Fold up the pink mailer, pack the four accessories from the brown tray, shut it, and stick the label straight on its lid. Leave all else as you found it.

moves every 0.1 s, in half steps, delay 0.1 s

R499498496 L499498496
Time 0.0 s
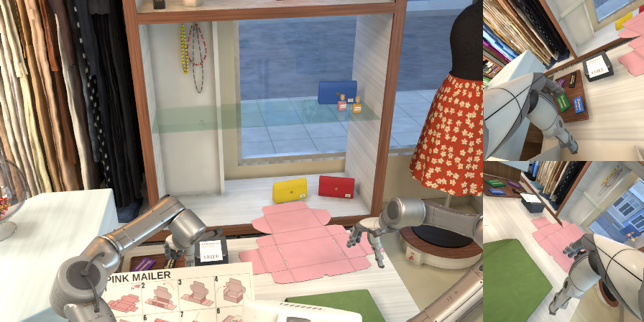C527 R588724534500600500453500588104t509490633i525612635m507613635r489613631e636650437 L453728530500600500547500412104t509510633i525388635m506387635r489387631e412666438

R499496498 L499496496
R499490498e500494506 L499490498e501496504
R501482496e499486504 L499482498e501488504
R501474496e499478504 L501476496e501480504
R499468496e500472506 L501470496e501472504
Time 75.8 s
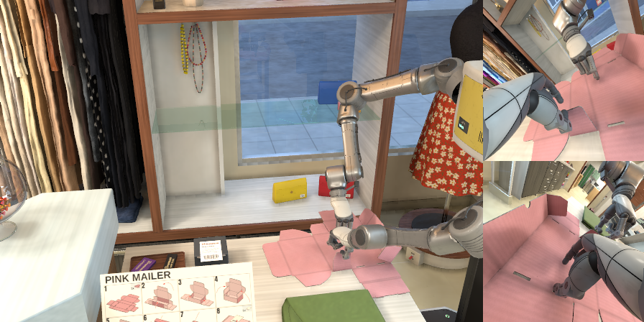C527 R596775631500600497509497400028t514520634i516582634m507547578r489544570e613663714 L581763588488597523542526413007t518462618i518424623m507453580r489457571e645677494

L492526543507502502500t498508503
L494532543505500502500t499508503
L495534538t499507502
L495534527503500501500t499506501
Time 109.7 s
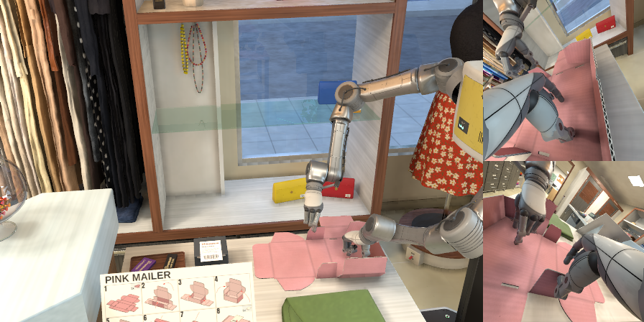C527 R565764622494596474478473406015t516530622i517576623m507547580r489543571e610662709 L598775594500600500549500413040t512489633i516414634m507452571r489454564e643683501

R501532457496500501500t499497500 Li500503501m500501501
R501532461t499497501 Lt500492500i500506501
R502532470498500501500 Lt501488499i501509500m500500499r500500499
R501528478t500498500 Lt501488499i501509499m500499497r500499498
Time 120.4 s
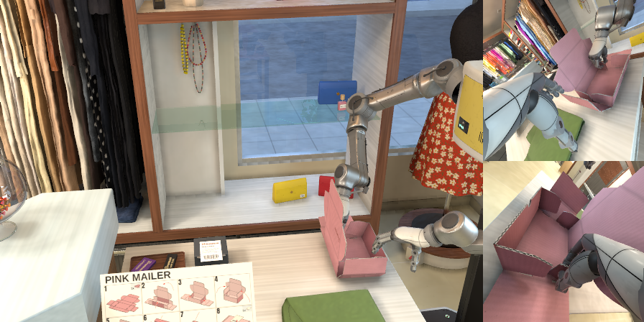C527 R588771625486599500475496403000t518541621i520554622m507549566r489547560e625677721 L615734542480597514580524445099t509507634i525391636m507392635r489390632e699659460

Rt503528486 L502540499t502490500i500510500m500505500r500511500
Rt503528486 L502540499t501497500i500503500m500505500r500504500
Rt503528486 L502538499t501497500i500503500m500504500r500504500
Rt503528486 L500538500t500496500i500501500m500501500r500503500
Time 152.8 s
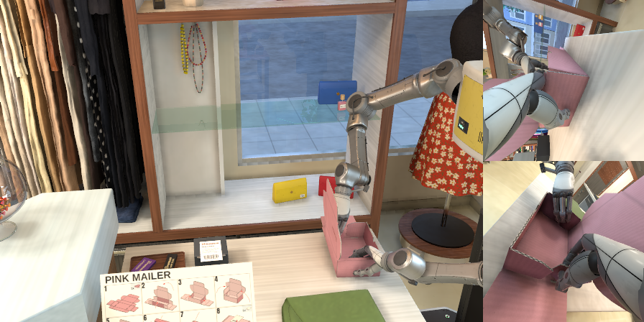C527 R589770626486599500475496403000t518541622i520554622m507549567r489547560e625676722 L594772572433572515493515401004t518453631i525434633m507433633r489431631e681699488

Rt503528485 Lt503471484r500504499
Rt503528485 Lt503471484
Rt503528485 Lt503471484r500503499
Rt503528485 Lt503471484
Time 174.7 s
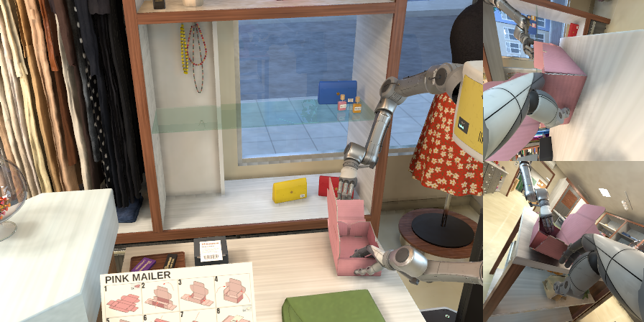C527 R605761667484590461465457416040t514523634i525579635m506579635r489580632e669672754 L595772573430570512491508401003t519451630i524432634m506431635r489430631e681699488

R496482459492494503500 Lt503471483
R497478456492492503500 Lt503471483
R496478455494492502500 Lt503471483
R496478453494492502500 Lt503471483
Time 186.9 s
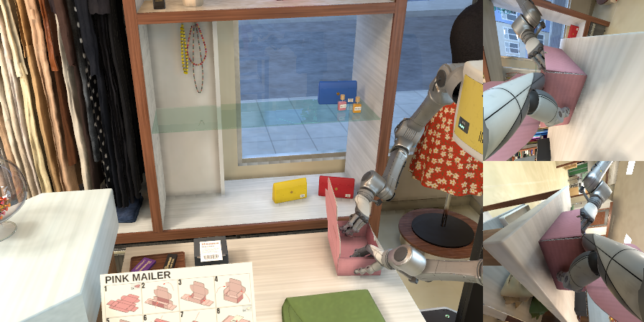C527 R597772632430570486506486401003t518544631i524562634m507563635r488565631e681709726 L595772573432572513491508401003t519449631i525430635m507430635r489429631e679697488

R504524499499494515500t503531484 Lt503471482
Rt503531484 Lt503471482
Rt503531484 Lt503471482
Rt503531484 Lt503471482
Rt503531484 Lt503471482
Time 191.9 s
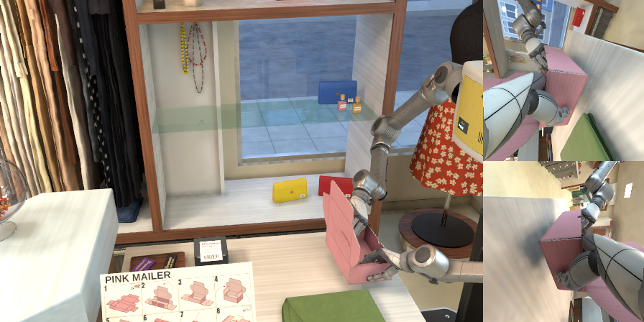C527 R590761608432569474525488404004t517542632i525562635m507563635r488565631e654703720 L599761550432573500509508401003t519450631i525431635m506430635r488430631e693689475

R502500499498498501500t501516494 L502500499t503469481
Rt501516494 Lt503469481
Rt501516494 Lt503469480
Rt501516494 Lt503469480
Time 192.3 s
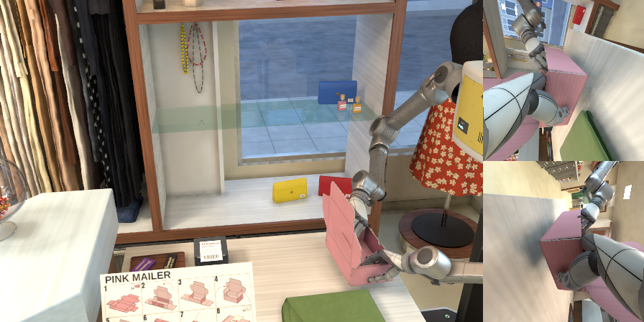C527 R590761608433569473526487404004t517542632i525562635m507563635r488565631e652703719 L599761549432573499510508401003t519450631i525431635m506430635r488430631e695689475

Rt501516494 Lt503469480 B500498502
Rt501516494 Lt503469480 B499492508
Rt501516494 Lt503469481 B499483517
Rt501516494 Lt503469480 B498474525
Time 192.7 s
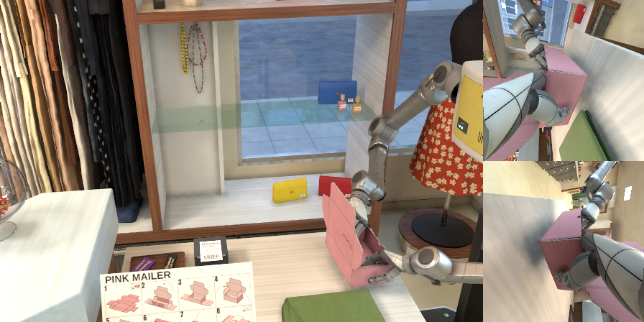C527 R590761607433569472527488405004t517542632i525562635m507563635r488565631e651703720 L600762549432573498512508401003t519450631i525431635m506430635r488430631e697689476

Rt501516494 Lt503469480 B497466533
Rt501516494 Lt503469480 B497459540
Rt501516494 Lt503469480 B498453546
Rt502516494 Lt503469480 B498447552
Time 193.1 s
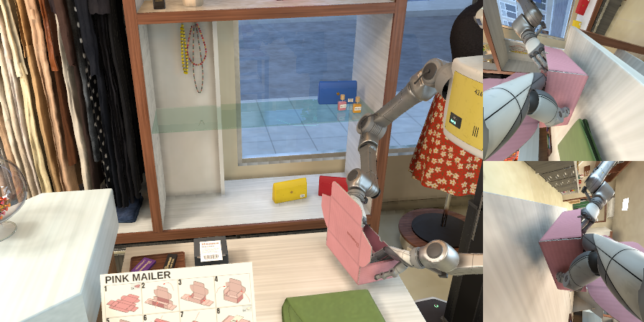C527 R590761610437569465538487408004t517542632i525562635m507563635r488565631e640703727 L607761553432573490523508403003t519450631i525431635m506430635r488430631e709689489

Rt502516494 L498500501t503469480 B497442558
Rt502516494 Lt503469480 B497437562
Rt502516493m499494497 Lt503469480 B497434565
Rt502516493 Lt503469480 B498432567
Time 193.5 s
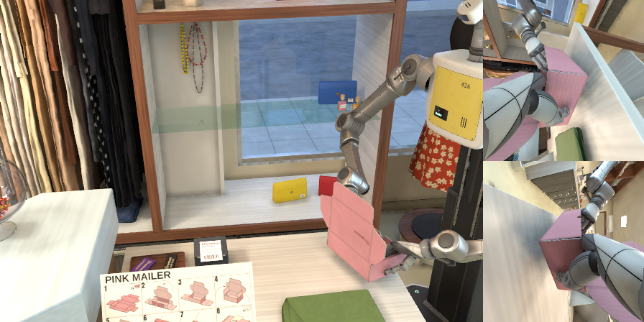C527 R590761612444569454553488416004t517542632i525562635m507563635r488565631e618703737 L616761559435573478540508409003t519450631i525431635m506430635r488430631e728689514

Rt502516494 Lt503469480 B498430568
Rt502516494 Lt503469480 B497431568
Rt502516494 Lt503469480 B497432568
Rt502516494 Lt503469480 B498434565
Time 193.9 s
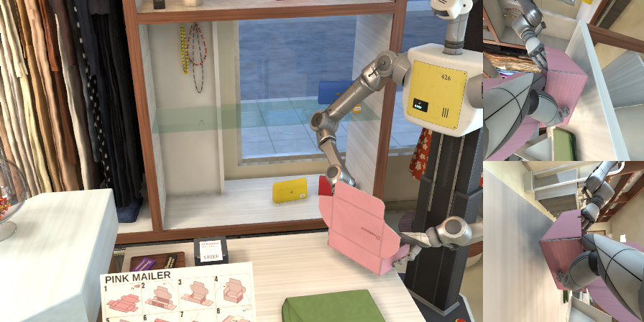C527 R588761615455569443570487429004t517542632i525562635m507563635r488565631e591703743 L625761569441573465558508419003t519450631i525431635m506430635r488430631e744689548

Rt502517494 Lt503469480 B498437562
Rt502517494 Lt503469480 B497442557
Rt502517493 Lt503469480 B497447553
Rt502516493 Lt503469480 B497452547
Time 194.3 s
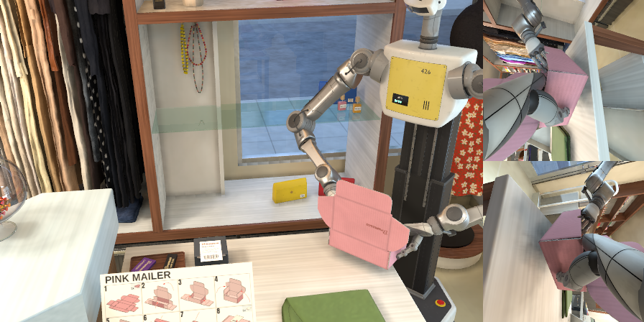C527 R586761618466569436582487444004t517543632i525563635m507564635r488565631e565703743 L631761580449573455572508431003t519450631i525431635m506430635r488430631e752689581

Rt502516493 Lt503469480 B498459540
Rt502516493 Lt503469480 B498467533
Rt502516493 Lt503469480 B498475525
Rt502516494 Lt503469480 B498483517
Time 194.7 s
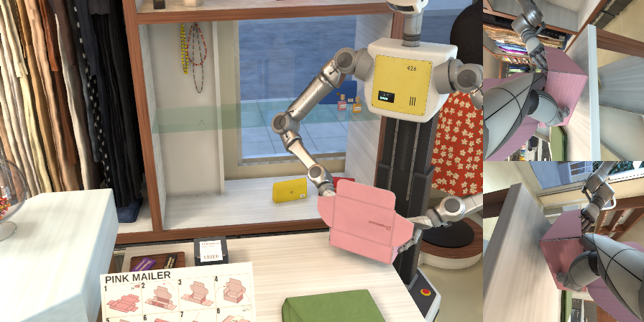C527 R585761619474569432588487454004t517543632i525563635m507564635r488565631e548703741 L634761586455573449580508440003t519450631i525431635m506430635r488430631e754689604

Rt502516494 Lt503469480 B499491509
Rt502516494 Lt503469480 B501495504
Rt502517494 Lt503469480 B504491507
Rt502517494 Lt503469480m500510497 B508482514
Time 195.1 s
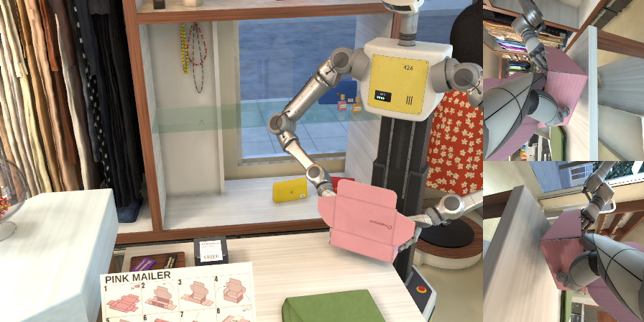C527 R585761619476569432589488456004t517542632i525563635m507564635r488565631e543703740 L635761588456573448581508442003t519450631i525431635m506430635r488430631e754689611

Rt502517493 Lt503469480 B511472522
Rt502517493 Lt503469480 B515463529
Rt502517493 Lt503469480 B518456534
Rt502516493 Lt503469480 B521450539
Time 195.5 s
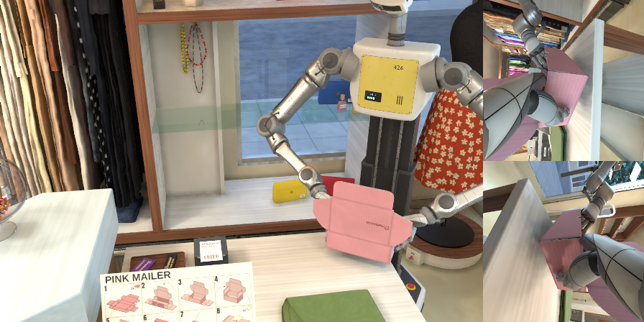C527 R578761616481569430592488463004t517543632i525563635m507564635r488565631e530703735 L631761589460573445585508448003t519450631i525431635m507430635r488430631e749689619

Rt502516493 Lt503469480 B524445544
Rt502516493 Lt503469480 B525442547
Rt502517493 Lt503469480 B526440548
Rt502517494 Lt503469480 B527438549
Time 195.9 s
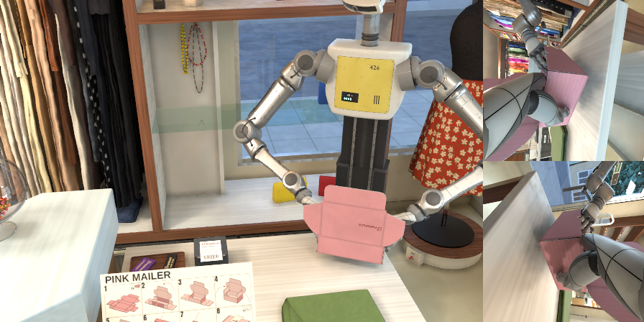C527 R567761609491569428596488476004t517543632i525563635m507564635r488565631e504703720 L623762589468573440592508461003t519450631i525431635m507430635r489430631e736689635

Rt502517494 Lt503469480 B526439549
Rt502517493 Lt503469480 B525442546
Rt502517493 Lt503469480 B523446543
Rt502517493 Lt503469480 B521450540
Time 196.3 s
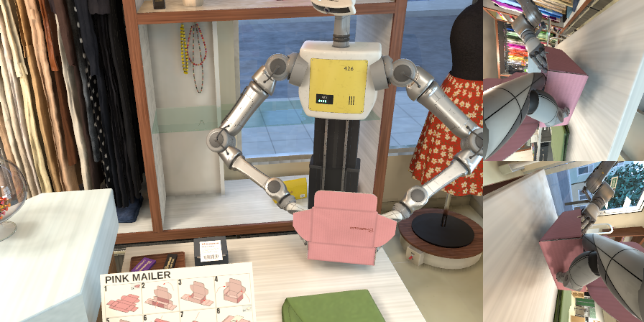C527 R555761601501569427599487490004t517543632i525563635m507564635r488565631e477703701 L613761589477573436596508474003t519450631i525431635m507430635r488430631e719689650

Rt502517493 Lt503469480 B518457534
Rt502517493 Lt503469480 B515465528
Rt502517493 Lt503469480 B511473522
Rt502517493 Lt503469480 B507481514
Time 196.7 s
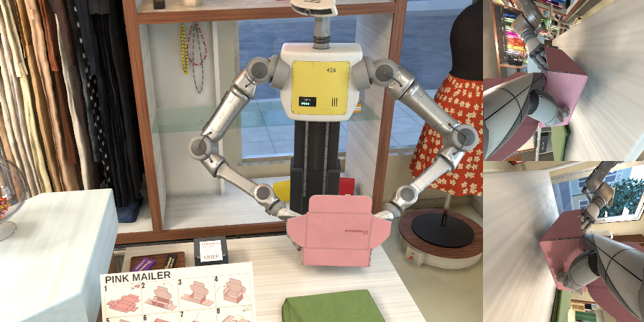C527 R549761593509569428599487500004t517543632i525563635m507564635r488565631e459703684 L608761587483573434598508484003t519450631i525431635m507430635r488430631e706689660

Rt502517493r500498499 Lt503469480 B503491507
Rt502517493 Lt503469480 B501498502
Rt502517493 Lt503469480 B501499500
Rt502517493 Lt503469480 B501498501
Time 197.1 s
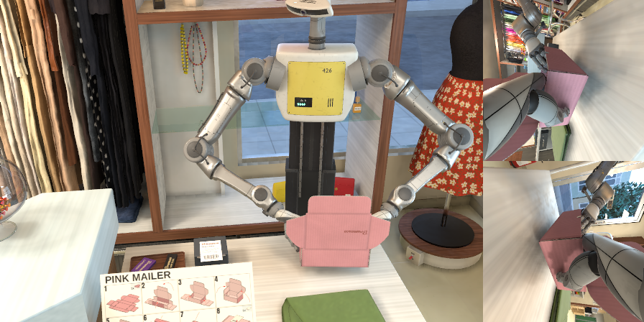C527 R548761592510569428599487502004t517543632i525563635m507564635r488565631e455703680 L607761587485573434599508486003t519450631i525431635m507430635r488430631e702689663

Rt502517493 Lt503469480 B501498502
Rt502517493 Lt503469480 B501497503
Rt502517493m499494498 Lt503469480 B501496503
Rt502517493 Lt503469480 B502495504
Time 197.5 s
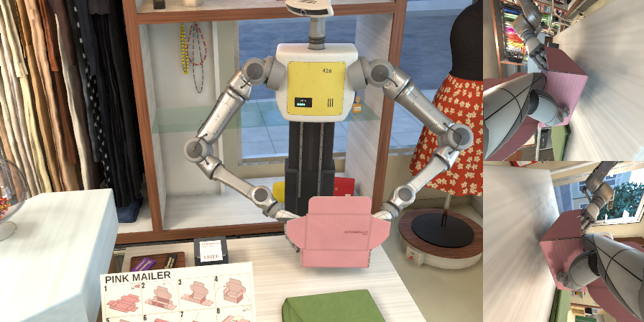C527 R548761592510569428599487502004t517543632i525563635m507564635r488565631e454703679 L607762587485573434599508487003t519450631i525431635m507430635r488430631e701689663

Rt502517493 Lt503469480 B502494505
Rt502517493m500494497 Lt503469480 B502493505
Rt502517493 Lt503469480 B503493505
Rt502517493 Lt503469480 B503492506
